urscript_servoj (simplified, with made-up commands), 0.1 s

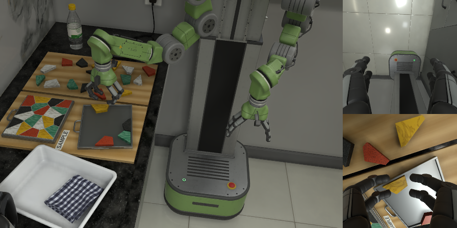R joints 50 -23 70 71 110 160 -14, 319 -480 54, 1 0 -100, 29 96 1, 38, tips 18 -27 130, 18 27 131, -18 27 131, -18 -27 131. L joints -22 -40 79 71 124 143 -124, 381 77 26, 0 0 -100, 0 -100 0, 126, tips 18 74 147, 18 -74 147, -18 -74 147, -18 74 147. Torso joints 697. Base. Camera 1406 -172 978, -75 -3 -66, -10 99 7
right: servoj([0.8769, -0.4066, 1.2133, 1.2405, 1.9220, 2.7904, -0.2373])
right: rq_move(179)
right: set_thumb([0.018, -0.027, 0.130])
right: set_index([0.018, 0.027, 0.131])
right: set_middle([-0.018, 0.027, 0.131])
right: set_ring([-0.018, -0.027, 0.131])
left: servoj([-0.3806, -0.7059, 1.3820, 1.2475, 2.1657, 2.4899, -2.1664])
left: rq_move(0)
left: set_thumb([0.018, 0.074, 0.147])
left: set_index([0.018, -0.074, 0.147])
left: set_middle([-0.018, -0.074, 0.147])
left: set_ring([-0.018, 0.074, 0.147])
set_torso([0.697])
set_base([0.000, 0.000, 0.0000])

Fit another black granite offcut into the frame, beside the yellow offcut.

right: servoj([1.0249, -0.3510, 1.1729, 1.2265, 1.9199, 2.7831, -0.1994])
right: rq_move(178)
right: set_ring([-0.018, -0.027, 0.130])
left: servoj([-0.3814, -0.7056, 1.3820, 1.2470, 2.1648, 2.4899, -2.1660])
set_base([0.000, 0.000, 0.0003])
